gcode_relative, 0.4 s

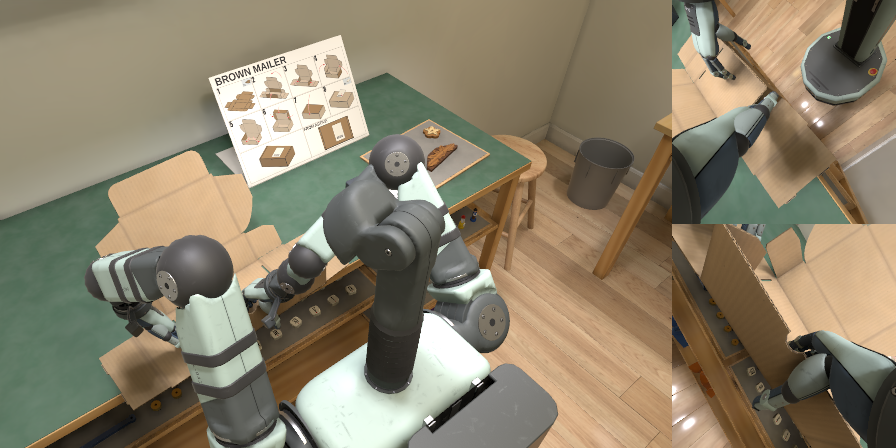R 412 11 816, -4 0 -100, 95 30 -4, 71, tips 12 -3 105, 17 81 106, 3 81 104, -10 81 102. L 412 248 879, -17 51 -84, -5 85 53, 23, tips 47 -87 63, 22 -118 85, 4 -127 87, -15 -122 82. Base. Camera -223 311 1753, 57 -44 -70, -61 -79 1

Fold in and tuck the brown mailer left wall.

T1 G91 G1 X0.4 Y-0.3 Z-0.2 A0.0 B0.0 C0.0 S70.7
T1 M100 (thumb) -0.9 0.7 -1.0
T1 M100 (index) 0.8 -1.4 0.0
T1 M100 (middle) -0.1 -2.5 -0.1
T1 M100 (ring) -0.1 -8.1 0.2
T2 G91 G1 X11.1 Y-46.1 Z-4.2 A1.2 B4.3 C-5.4 S23.8
T2 M100 (index) -0.1 -1.0 -0.9
T2 M100 (middle) 0.9 0.2 -0.1
T2 M100 (ring) 0.4 0.3 -0.6
